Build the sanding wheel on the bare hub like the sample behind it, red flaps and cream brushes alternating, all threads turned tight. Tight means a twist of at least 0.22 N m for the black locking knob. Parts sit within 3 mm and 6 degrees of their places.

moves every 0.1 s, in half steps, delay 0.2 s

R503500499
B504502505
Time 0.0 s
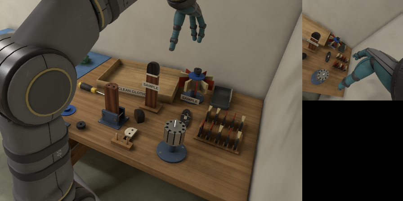C536 R523554389500600500570500571081t513490603i518589604m503590605e465537309

B513506518
B525513536
B536519553
B544524564
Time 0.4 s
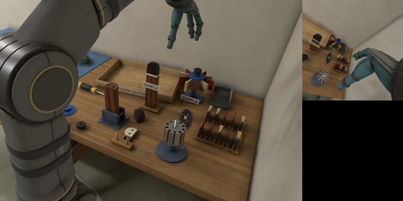C536 R520553396500600500566500575081t513490603i518589604m503590605e466537315

B547525568
B545525565
B539521557
R499498497 B530516544
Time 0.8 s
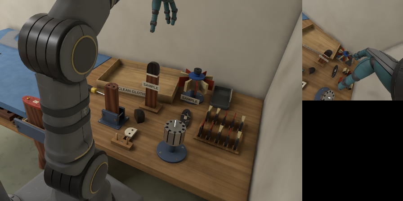C536 R506554428500600500552500586081t513490603i518589604m503590605e467537337

B518509527
hold
hold
hold
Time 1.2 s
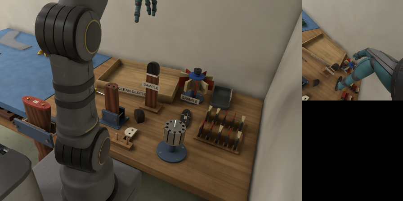C536 R496554442500600500544500590081t513490603i518589604m503590605e466537347

hold
hold
R517500499502506501500t500505501i500495501m500495500
R537500497501516503500t500510501i500490501m500489500
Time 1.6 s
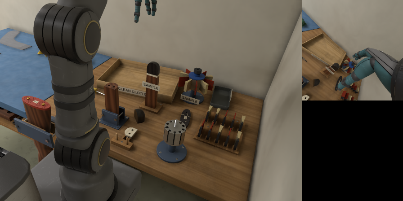C536 R496554441500600500544500590081t513490603i518589604m503590605e466537347

R576500490503532507500t500511501i500488501m500488500
R610500487507546509500t500513500i500488500m500488500
R636500483508558510500t500512500i500489500m500488500
R644504481510562511500t500511500i500489500m500488500
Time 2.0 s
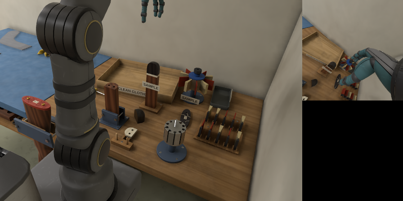C536 R507554440497600502558500581063t513501605i518576606m503577605e468537349

R646526482511564509500t500513500i500489500m500488500
R647552481512564507500t500501500i500498500m500498500
R645582480511564504500t500510499i500495499m500498499
R645604480511562504500t500500499i500497500m500498500
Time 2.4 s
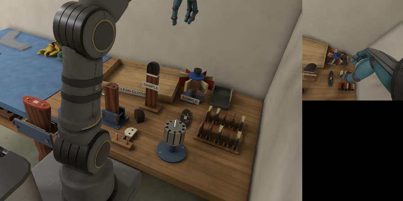C536 R533557437493599510585500553038t513514605i518564606m503565605e473538356

R644620481512562503500t500504500i500495500m500495500
R644624481515564502500t500502500
R642626480514564499500t500506499i500496499m500498499
R642624480514564499500t501520495i500487497m500494498
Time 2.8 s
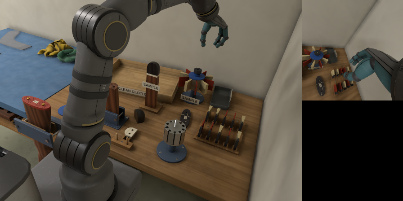C536 R559577434496598520599501517032t513517604i518561605m504562605e479541364

R641624482514562497500t500501500i500498500m500499500
R640624484515562495500t501509499i500494499m500496500
R626624484513556494500t499491502i500507501m500501501
R606618487510548495500i500505501
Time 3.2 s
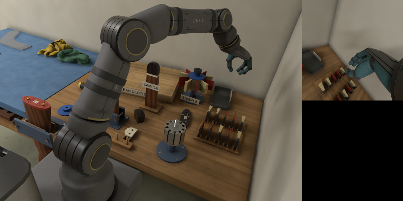C536 R584599431506596528598500478019t513526603i518554604m504559605e491551376

R570592493508532495500
R534560497t500496501
R512528500
hold
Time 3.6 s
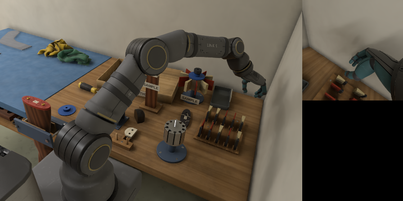C536 R599616430515594530590500456027t512520604i518559605m503559605e500563384

R500504500500500500500
hold
hold
hold
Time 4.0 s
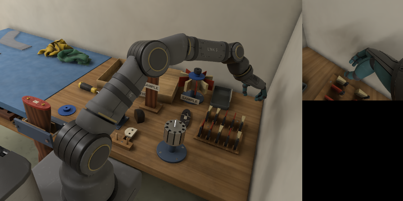C536 R599618430515594531590500456028t512519605i518559605m503559605e501564385

R500508500e499510502
R500522500e499526502
R500542500e500544500
R500556500e502554501
R500566500e502558501
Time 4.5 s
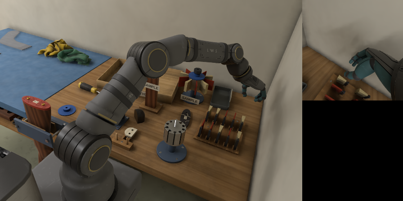C536 R599620430515594531590500456028t512519605i518559605m503559605e500568385

R500562500e501556503
R500556500e502554501
R500552500e500552500
R500546500e500552500
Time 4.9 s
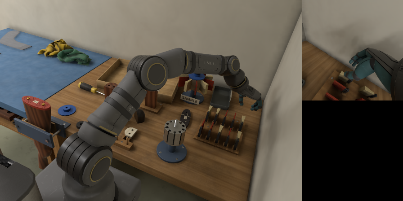C536 R599631430515594531590500456028t512519605i518559605m503559605e501578385

R500532500e501544498
hold
hold
hold
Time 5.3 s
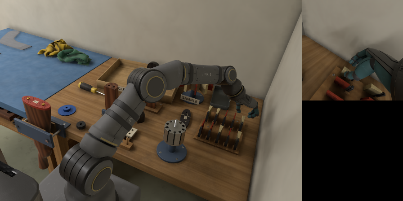C536 R599639430515594531590500456028t512519605i518559605m503559605e501586385

R500502500
hold
hold
R501512498t500505500i500495500m500496500
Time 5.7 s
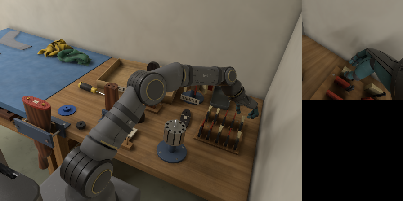C536 R599639430515594531590500456028t512519605i518559605m503559605e501586385

R501524498500502500500t500506500
R500538496t500506500i500494500m500496500
R500542496500502500500t500505500i500494500m500496500
R500532496t500505500i500494500m500496500
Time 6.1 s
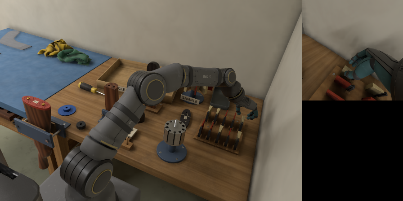C536 R599641430515594531590500456022t513522605i518556606m504557605e501586385

Rt500505500i500494500m500496500
Rt500505500i500494500m500495500
Rt500505500m500496500
Rt500500499i500499499m500495500
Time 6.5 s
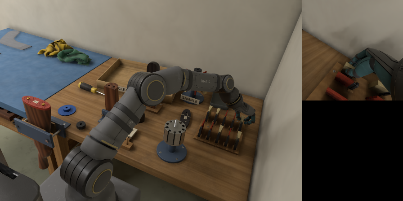C536 R599647429515594530589500455010t513528605i518549606m504552605e501587386

R500494500m500495500
R500472500t500505499i500495499m500500499
R498442499500502500500t501511497i499492498m500500499
R490410494500506500500t501516496i499490497m500499498
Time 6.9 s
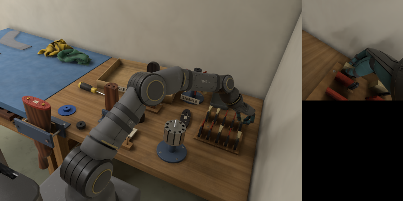C536 R599646429515594530589500455008t512527605i518548605m503547606e501587386

R475388487500512500500t502516495i499489496m500497498
R441378470500526500500m500496498
R406378455500542500500
R382396441500554500500
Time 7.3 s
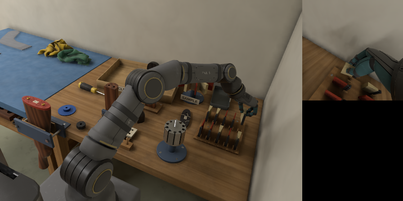C536 R597630428517594530587500451006t512530605i518547606m503549605e496581383

R370420436499558502500
R370454434499560502500
R370478434499560502500
R370496434499562502500
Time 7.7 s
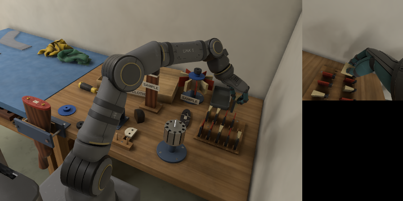C536 R577613417525594524568500427006t512530605i518547606m503549605e479569377

R371502435499560502500
R378504439497558501500
R391508444497552501500
R423518461497536501500
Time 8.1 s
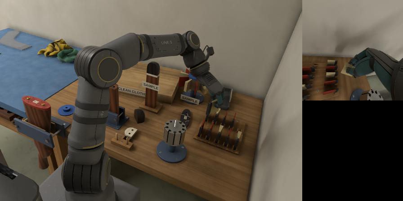C536 R554611405532594514537501407006t512530605i518547606m503549605e470562366

R458528477499520502500
R484524492
R497512498499504502500
Rt503514496i499488496m500496499
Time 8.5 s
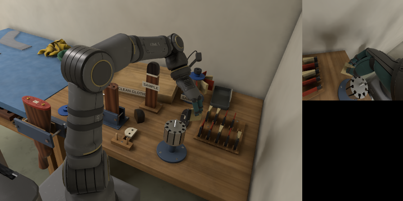C536 R542614398534594506518500402006t512530605i518547606m503549605e469560361

hold
hold
R502506501501508503500
R502510501501518503500
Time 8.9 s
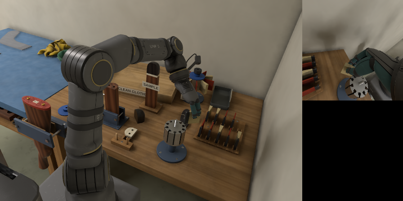C536 R541615398534594505516500401006t512530605i519547606m503549605e469560361

R503508502501524503500
R502504501502522501500
R502504501502516501500
R500510500
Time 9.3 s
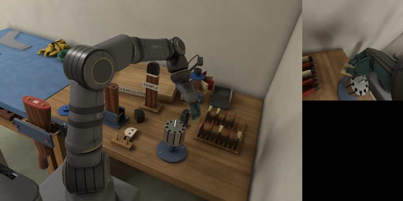C536 R541617398533594502506500400006t512529605i519546606m503549605e469562367

R502514501t504515495i498488495
R500518500
R498516499
R497512498
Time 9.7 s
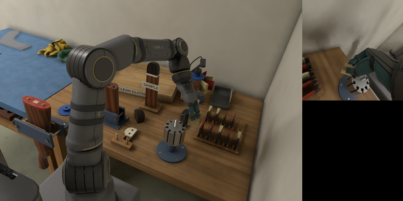C536 R541618398533594501501501400006t512529605i519546606m503548605e469563368

hold
hold
R500500500
hold
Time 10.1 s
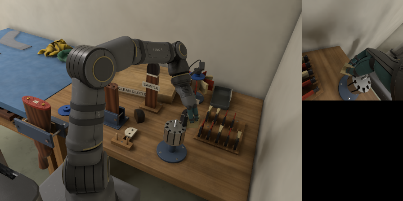C536 R541620397533594501501501400006t513529605i518546606m503548605e469563368

hold
R500500500503498499500
R500502500504494500500
R498508499504494500500
R501518498
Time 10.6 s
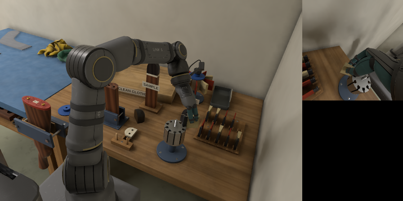C536 R541620398533594502502502400006t513529605i518546606m503548605e469562367

R500538500
R500554500
R500550500
R500536500
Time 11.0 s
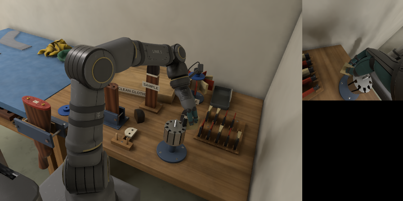C536 R541625397533594504504503400006t513529605i518546606m503548605e469562367

R500518500
hold
hold
hold
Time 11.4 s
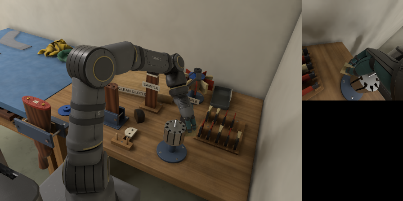C536 R541631397533594504504503400006t513529605i518546606m503548605e469563369

Rt502511496i499491496m501498499
R500496500t501504499i500497499m500499500
R500484500t500499500i500501500m500501500
R504470500500496500500t500499500i500501500
R526452504500482504500t500498500i500502500m500502500
R554446507498466511500t500498500i500502500m500503500
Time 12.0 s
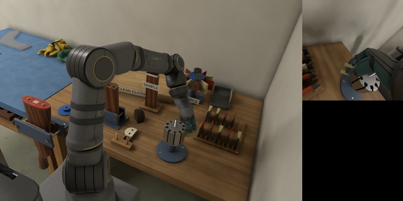C536 R541630397533594504504503400008t513528605i519548606m503549605e469563368

R591458512495446516500t500495500i500507500m500506500
R614478517492432521500t500492499i499511499m500509500
R626494519488422521500t500495499i499508499m500506500
R629502519486420520500
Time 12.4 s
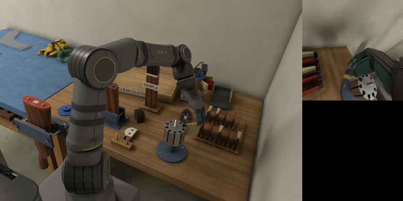C536 R551622399524597509527503404016t513524605i519552606m503553605e472564370

R629520522484418519500
R627544522484420516500
R614576519483426513500i500499500
R596596515486438508500t500501500
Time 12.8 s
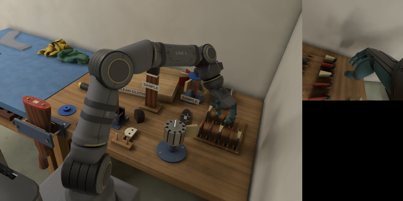C536 R572623403507599508569501427025t513520604i518558605m503558605e484570378

R561588511491460504500
R531564507
R508532502500494500500
hold
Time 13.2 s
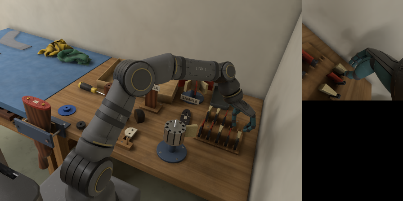C536 R588638406500600500589500454024t513521604i518557605m503558605e494577381

R500502500
hold
hold
R502510501t500505500i500495500m500495500
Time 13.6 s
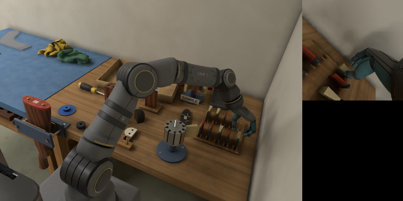C536 R588640406500600500590500455024t513521604i518557605m503558605e494578381

R502520501
R502532501i500495500m500495500
R502534501498500499500t500504500i500494500m500494500
R500528500t500504500i500495500m500495500
Rt500504500i500494500m500494500
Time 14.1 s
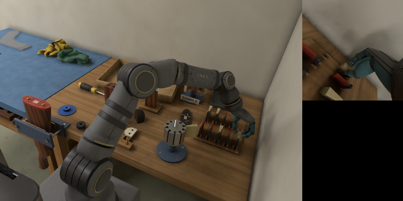C536 R588644406500600500590500455014t513526604i518552605m503553605e495579383

Rt500505500i500494500m500494500
R501498498t500499500i500499500m500494500
R501488498t500504499i500497499m500499499
R500472500t501510497i500494497m501499498
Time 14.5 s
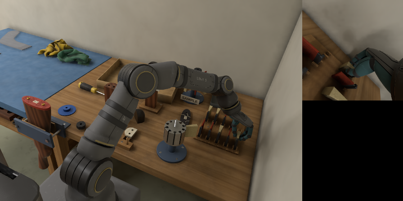C536 R588647406500600500589499455007t513528605i518548606m503547606e495580383

R499438502t501515495i499492497m501498498
R492408502i499492497m500497498
R463388503500494500500t501514495i499491497m500495498
R429382506500490500500
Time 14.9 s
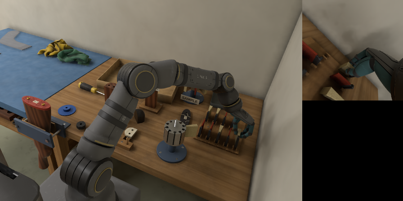C536 R588640406500600500590499455006t513529605i518547606m504547605e493577381

R392386510500484500500
R370398511499480502500t501512496i499490496
R359432513499478502500
R356464514499478502500
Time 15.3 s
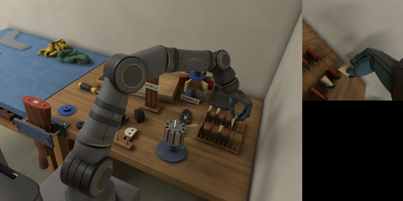C536 R575620407501600500592499462005t513530604i518548606m503547606e481566371

R356488514499478502500
R356498514499478502500
R363504514499478502500
R379508511499480502500
